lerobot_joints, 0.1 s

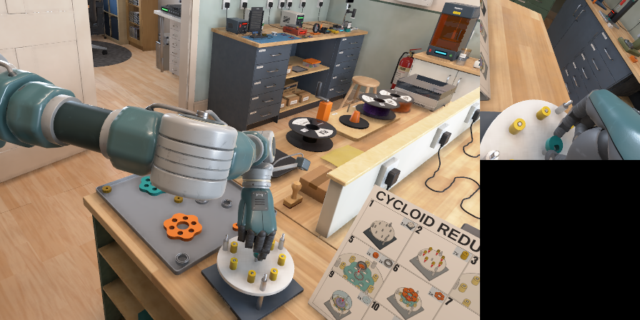R joints 96 68 -119 95 -105 102 -21, 425 -457 110, 0 -3 -100, -64 -77 2, 9, tips 15 29 124, 15 62 125, 7 44 65, -10 43 57, -22 42 52. Torso joints 774. Base. Camera -46 -775 659, 65 56 -51, 70 -70 12
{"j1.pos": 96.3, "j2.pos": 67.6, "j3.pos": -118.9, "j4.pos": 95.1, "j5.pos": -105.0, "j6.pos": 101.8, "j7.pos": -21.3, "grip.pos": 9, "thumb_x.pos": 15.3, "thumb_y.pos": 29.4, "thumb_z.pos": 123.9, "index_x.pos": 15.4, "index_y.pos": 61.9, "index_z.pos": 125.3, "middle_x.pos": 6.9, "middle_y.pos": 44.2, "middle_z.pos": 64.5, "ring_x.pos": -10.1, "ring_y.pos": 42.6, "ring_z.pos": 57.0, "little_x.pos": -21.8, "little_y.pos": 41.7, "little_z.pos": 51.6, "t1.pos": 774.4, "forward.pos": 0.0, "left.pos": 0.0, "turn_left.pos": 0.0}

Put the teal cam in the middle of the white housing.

{"j1.pos": 95.6, "j2.pos": 67.1, "j3.pos": -119.0, "j4.pos": 94.6, "j5.pos": -105.0, "j6.pos": 101.5, "j7.pos": -20.2, "grip.pos": 0, "thumb_x.pos": 16.2, "thumb_y.pos": 37.1, "thumb_z.pos": 122.3, "index_x.pos": 16.3, "index_y.pos": 54.6, "index_z.pos": 123.6, "middle_x.pos": 6.8, "middle_y.pos": 44.2, "middle_z.pos": 64.7, "ring_x.pos": -10.6, "ring_y.pos": 42.2, "ring_z.pos": 56.9, "little_x.pos": -21.3, "little_y.pos": 40.9, "little_z.pos": 51.7, "t1.pos": 774.4, "forward.pos": 0.0, "left.pos": 0.0, "turn_left.pos": 0.0}
